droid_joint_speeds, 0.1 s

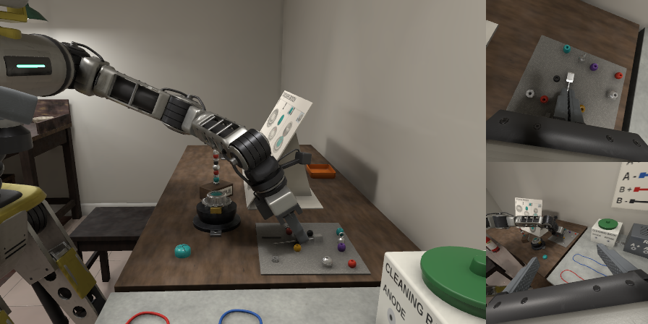R joints -11 47 61 129 -69 88 -28, 321 -336 313, 66 65 -38, 73 -68 9, 110. L joints 67 5 -80 61 -143 75 73, 608 30 19, 49 12 -86, 24 -97 0, 2. Torso joints 391. Base. Camera 544 -606 346, -8 96 -27, 100 8 0

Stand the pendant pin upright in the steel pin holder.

[0.00, -0.01, 0.01, 0.01, 0.00, 0.01, 0.00, 0.00, 0.11, 0.07, 0.05, 0.19, 0.07, 0.18, -0.01, 1.00, 0.001, 0.000, 0.000, 0.00]
